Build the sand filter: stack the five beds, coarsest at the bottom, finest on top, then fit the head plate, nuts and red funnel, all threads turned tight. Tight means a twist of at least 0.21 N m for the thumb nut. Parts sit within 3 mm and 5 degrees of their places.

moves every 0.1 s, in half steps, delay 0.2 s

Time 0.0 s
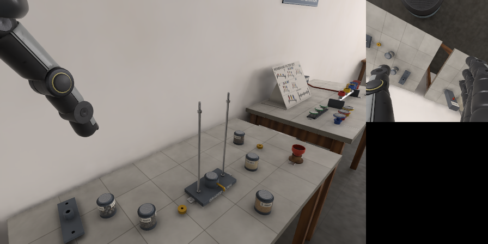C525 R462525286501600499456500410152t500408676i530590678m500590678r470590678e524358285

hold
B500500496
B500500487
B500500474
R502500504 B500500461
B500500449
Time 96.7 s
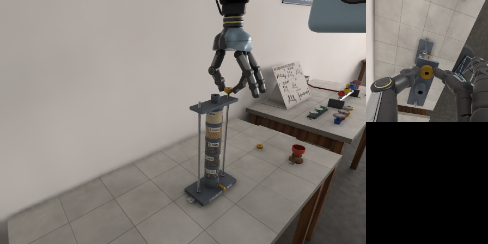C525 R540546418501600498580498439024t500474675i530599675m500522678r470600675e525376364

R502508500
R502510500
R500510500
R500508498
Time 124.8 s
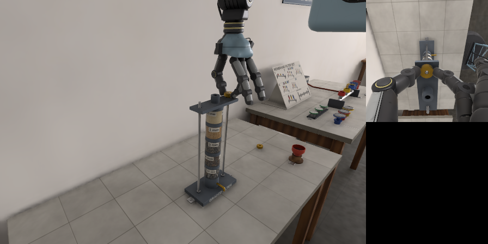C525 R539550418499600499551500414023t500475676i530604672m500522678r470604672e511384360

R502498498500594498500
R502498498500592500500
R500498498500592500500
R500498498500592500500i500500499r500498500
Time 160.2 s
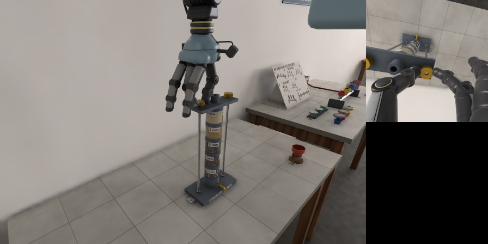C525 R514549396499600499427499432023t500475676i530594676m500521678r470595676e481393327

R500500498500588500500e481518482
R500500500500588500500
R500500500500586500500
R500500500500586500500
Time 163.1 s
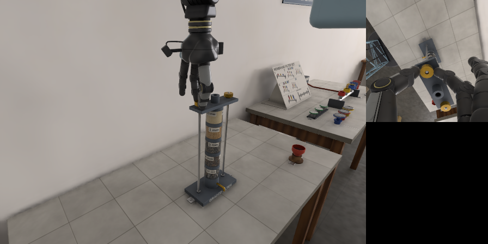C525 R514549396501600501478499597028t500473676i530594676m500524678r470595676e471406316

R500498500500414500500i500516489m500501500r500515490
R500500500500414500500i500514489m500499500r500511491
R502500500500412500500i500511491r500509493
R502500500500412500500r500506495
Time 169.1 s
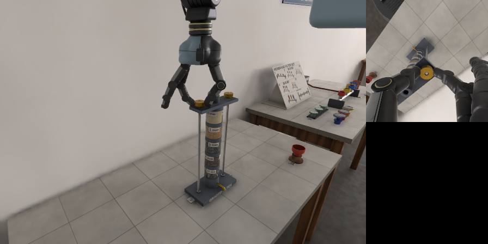C525 R514550396500600500401500514023t500475676i530597676m500521678r470607671e475400322

R502498500500588500500e487518487
R502498500500586500500
R502498500500586500500
R502498500500588500500
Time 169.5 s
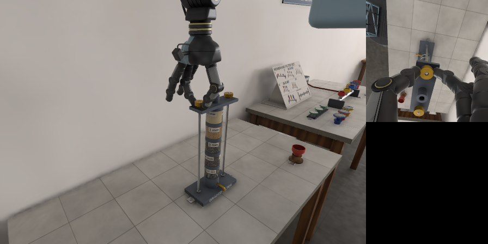C525 R514550396500600500433500574024t500475676i530597676m500521678r470607671e473403320

R502498498500588500500
R502498498500580500500
R502498498500550500500
hold
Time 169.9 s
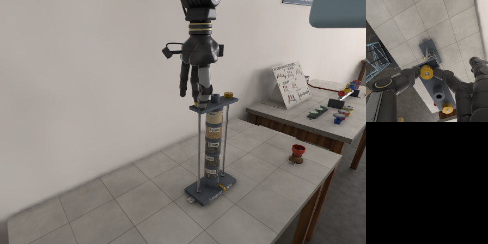C525 R514550396500600500488500599023t500475676i530597676m500522678r470607671e471406318

hold
Rt500512496i500499500m500479492
Rt500506498m500490497
Rt500499500i500501500m500500501r500501500
R500498498500496500500i500501500m500501500
R500498498500490500500t500499500e498504498
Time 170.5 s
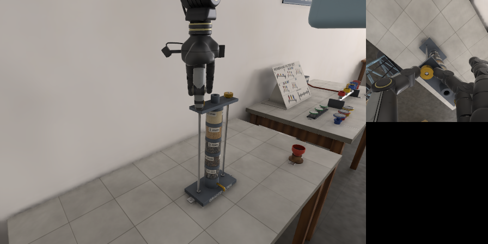C525 R514550396500600500511500599024t500475676i530596676m500522678r470607671e471407318

R502496500498462500500t500499500m500500499r500501500e500498500
R502494500498432500500t500498500m500500499r500498501
R500492500500414500500t500495500i500503498m500505499r500502499
R500492500500412500500t500495500i500514492m500506499r500507495
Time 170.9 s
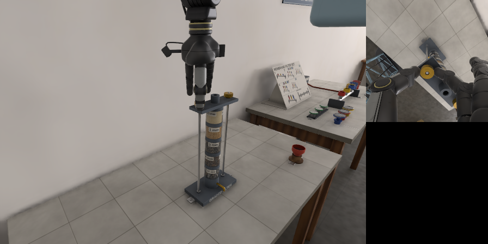C525 R514550396500600500500500600028t500473676i530597676m500525678r470608670e471407317

R500494498500412500500i500516490m500505500r500512492
R500496500500412500500i500516490r500516488e508486505
R500498500500412500500i500513490m500500501
R500500500500412500500i500512491r500507494
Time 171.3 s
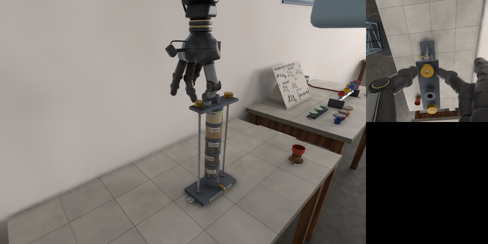C525 R514548396500600500442500582037t500469676i530608670m500529677r470612668e473402319

R500500500500414500500i500509493r500505496
R502500500500414500500r500503497
R502498500500412500500i500502498
R502500500500412500500r500501498
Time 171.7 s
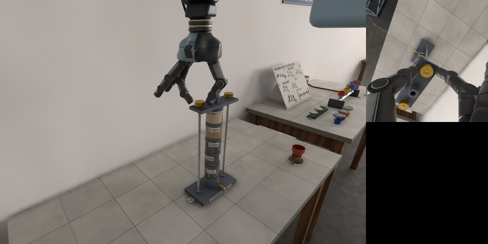C525 R514548396500600500408500539038t500468676i530621660m500530678r470622660e475399321

R500500500500414500500i500502498r500504496e524470520
R500500500500412500500i500503497
R500498500500410500500r500505496
R502498500500410500500r500505496
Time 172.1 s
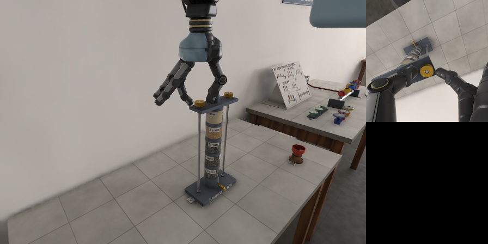C525 R514548396500600500402500479038t500468676i530622659m500529678r470621661e479394324

R502500500500410500500i500504496
R500500500500410500500r500501499
R502500500500410500500
R500500500500410500500
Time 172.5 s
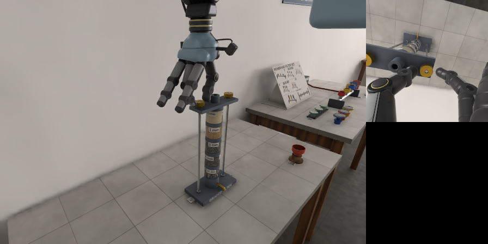C525 R514548396500600500440500420038t500468676i530622659m500529678r470625657e484389328

R502500500500410500500
R500500500500408500500
R502498500500406500500
R502498500500406500500
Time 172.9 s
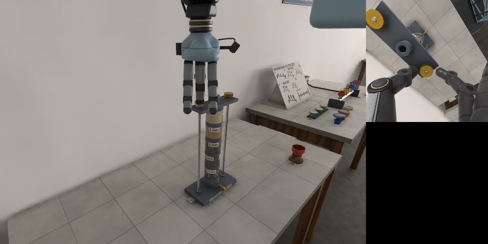C525 R514548396500600500492500400038t500468676i530622659m500529678r470624658e490384333

R500500500500404500500
R500500500500402500500
R500500502500400500500
R502498502500400500500
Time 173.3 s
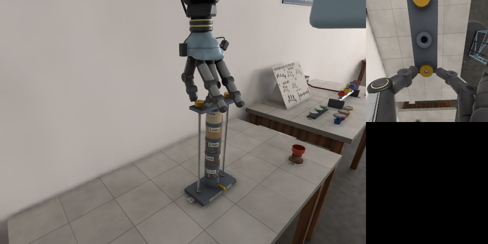C525 R514548396500600500563500422038t500468676i530622659m500529678r470624658e497379338

R502504500498398500500
R500510500498396500500
R500512500500416500500
R500506500500456500500
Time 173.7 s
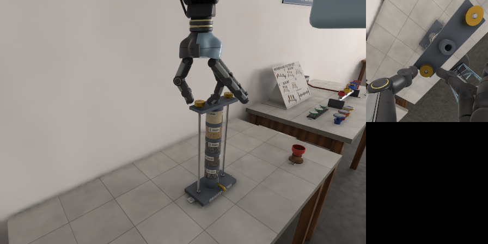C525 R514548396500600500599500483038t500468676i530622659m500529678r470624658e506375345

hold
hold
hold
Rt500504500i500503497m500496500r500501499
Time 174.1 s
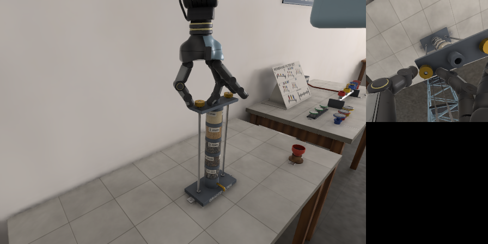C525 R514550396501600500598499522038t500468676i530622659m500529678r470624658e510374349

R502500500500502500500t500505500m500494500
R500500500t500505500
R500500500500504500500t500505500i500503497m500494500
Rt500499500m500494500
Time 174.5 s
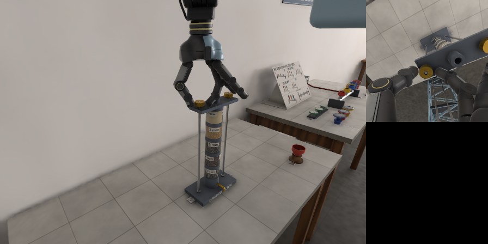C525 R514550396501600500598499521033t500470676i530622660m500527678r470623658e510374349

R502500500500510500500t500499500m500494500
R500500500500544500500t500504499i500503497m500495498
R498500500500584500500t500511497i500500499m500488495r500499501
R498500498500604500500t500517495i500497503m500482492r500495505
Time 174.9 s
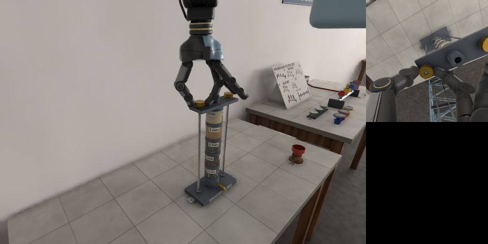C525 R514550396501600500599499517028t500471676i530621660m500522679r470623659e510375349

R498500498500604500500i500494505m500480491r500491507
R500500498502602500500t500515495i500494505m500478491r500491507
R500498498502600500500i500493505r500492506
R500498500500598500500t500515495i500494504r500492505
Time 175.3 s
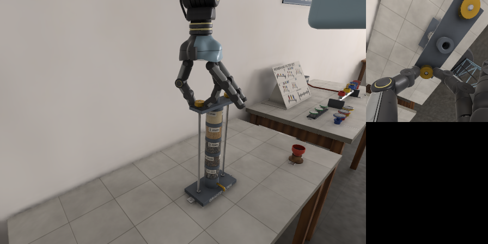C525 R514550396500600499589499454023t500474676i530617664m500521678r470618663e501378343

R500500500500596500500i500496503r500492505
R500498500500594500500i500495503r500493504
R500498500500592500500r500492504
R498498500500590500500i500498501r500493504
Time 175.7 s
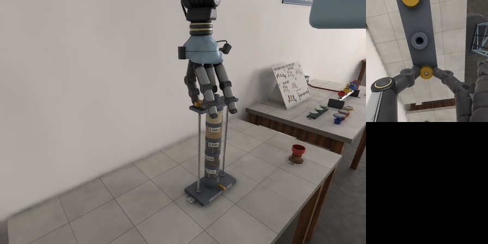C525 R514550396500600500538500408023t500474676i530609669m500521678r470608670e493383337

R500498500500590500500i500497501r500493503
R500498500500590500500i500496502r500494503e464530469
R500498500500592500500
R500498500500590498500i500495503r500497501
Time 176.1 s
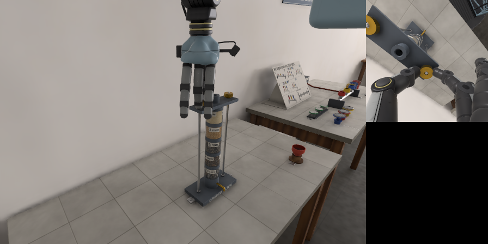C525 R514550396500600500474500403023t500474676i530605671m500521678r470600674e487388332

R500498500500588500500
R500498500500586500500
R500498500500588500500
R500498500500588500500
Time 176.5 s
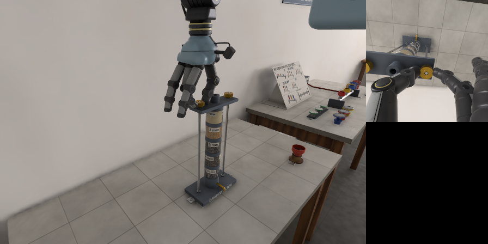C525 R514550396500600499422500438023t500475676i530600675m500521678r470595676e481393327

R500498500500588500500e480522480
R502498500500586498500
R502498500500586498500
R502498500500588500500
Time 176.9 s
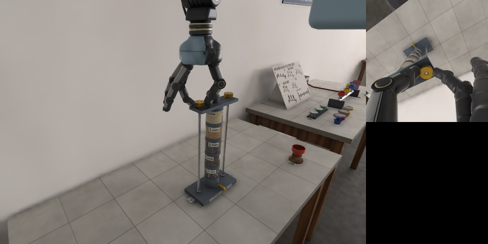C525 R514550396500600500400499495023t500475676i530599675m500521678r470595676e478397324

R502498500500588500500
R502498500500588500500
R502498500500586500500
R502498500500588500500
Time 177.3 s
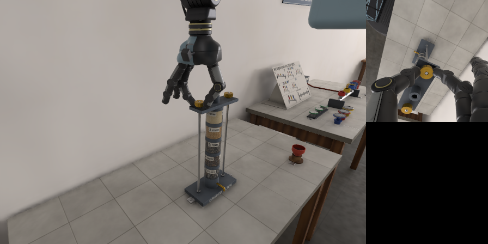C525 R514550396500600500416500554023t500475676i530599675m500521678r470595676e475401321

R502498498500588500500
R502498498500588500500
R502498498500586500500e487520487
R502498498500572500500e480532478
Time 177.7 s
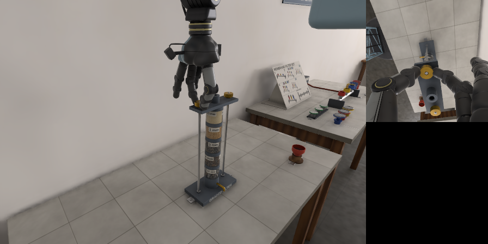C525 R514550396500600500456500590023t500475676i530599675m500521678r470595676e473404320

R500498498500540500500
hold
hold
Rt500511496m500482493
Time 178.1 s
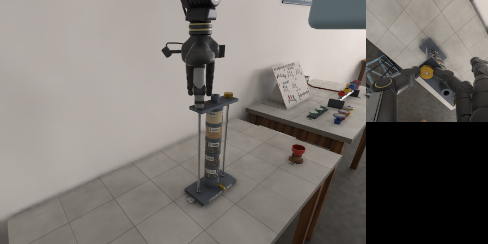C525 R514550396500600500510500599023t500475676i530599675m500522678r470595676e470409317

R500496498500496500500t500504499m500493498
Rt500499500m500500501
R502496500500492500500m500501500
R502496500500464500500t500499500
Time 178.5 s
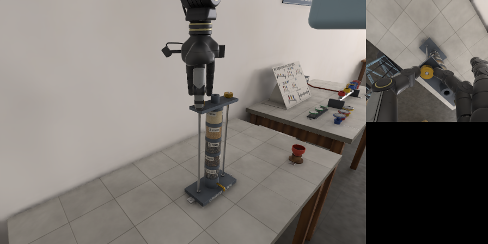C525 R514550396500600500510500599024t500475676i530599675m500522678r470595676e470408317

R500494500500432500500t500499500m500500499
R500492500498414500500t500497500m500501499e506488504
R500492500498412500500t500493499i500507496m500506499r500509496
R500494500500412500500i500514491m500507499r500519490
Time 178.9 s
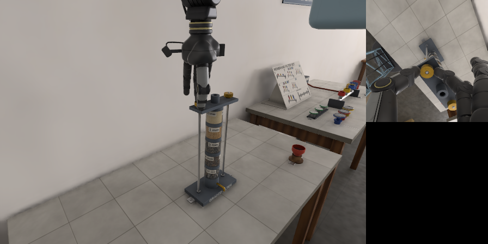C525 R514549396500600500486500599028t500473676i530599675m500524679r470595676e471407317

R500496500500412500500t500497500i500515490m500505500r500520489
R502498498500412500500i500515490m500501500r500518488
R500500500500414500500i500514490r500513490e508488505
R500500500500414500500i500510492r500509492
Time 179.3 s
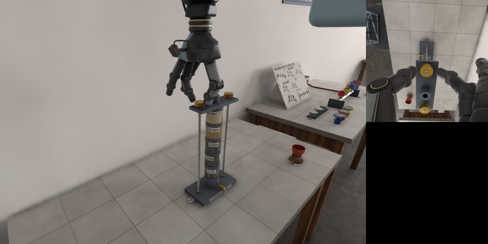C525 R514548396500600500430500572039t500467675i530609669m500530678r470610668e473403318

R500500500500412500500i500506495r500506495
R500498500500412500500i500504496
R502500500500414500500
R502500500500414500500e509486509
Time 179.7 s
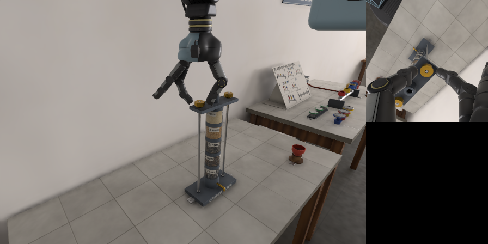C525 R514548396500600500402500518038t500468676i530621660m500530678r470623658e475400320

R500500498500412500500i500504496e519474518
R500500498500412500500i500503497e551442542
R502500502500414500500e569428558
R504498504500412500500
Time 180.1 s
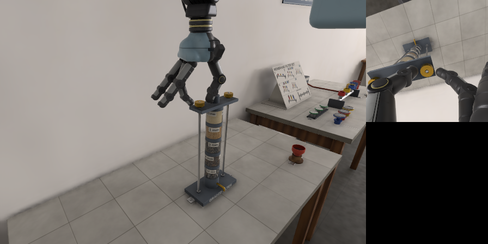C525 R514548396500600500407500465038t500468676i530622660m500530678r470625657e478396323

R502498502500410500500
R498500496500408500500i500503497
R500500498500408500500
R502498502500408500500
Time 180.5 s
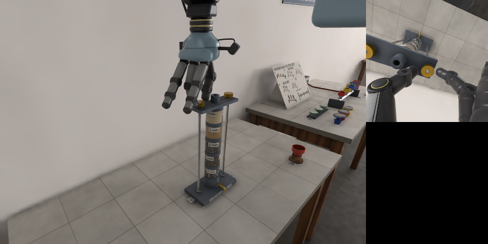C525 R514548396500600500452500412038t500468676i530621660m500530678r470624657e489385332

R502498502500406500500i500503497
R500500500500402500500
R500500498500400500500i500503497
R502500500500400500500i500503497
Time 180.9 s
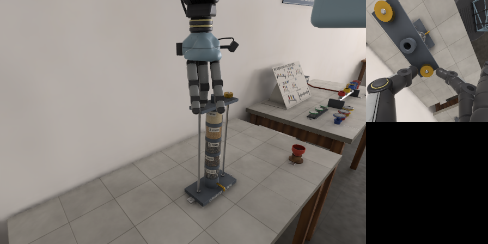C525 R514548396500600500517500401038t500468676i530620662m500530678r470624657e496380337

R502500502498402500500i500503497
R502500500498410500500i500503497
R500498500500418500500i500503497
R500500500500418500500i500504496
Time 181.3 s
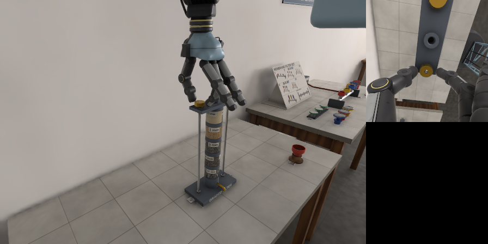C525 R514548396500600500577500436038t500468676i530617663m500530678r470624657e504376343

R500508500500406500500
R500512502500404500500i500506495
R502510502500438502500
hold
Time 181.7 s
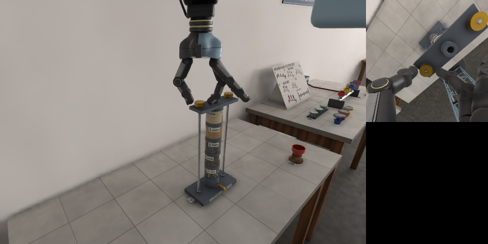C525 R514548396501600500600499493038t500468676i530615665m500530678r470624657e512373349

R500500498500498500500i500505496
Ri500505496
Ri500505496
Rt500502500i500505496m500498500
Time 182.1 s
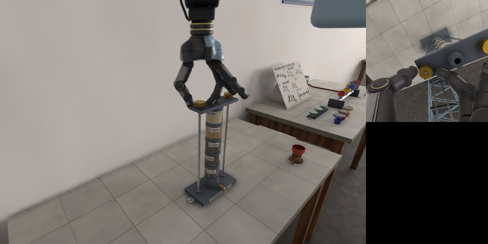C525 R514550396500600500598500521038t500468676i530618663m500530678r470624657e516373353

Rt500505500m500496500
R500498498498502500500m500496500
Rt500505500m500496500
R500500500500504500500t500502500m500496500
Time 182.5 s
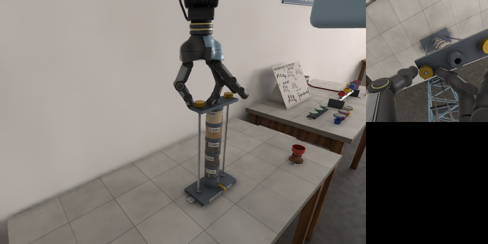C525 R514550396500600500598500521035t500469676i530623658m500528678r470624657e515373353

Rt500499500m500496500
R502500500500512500500t500499500m500496500
R502500500500550500500m500496500
R500500500500588500500t500505499i500501499m500496499
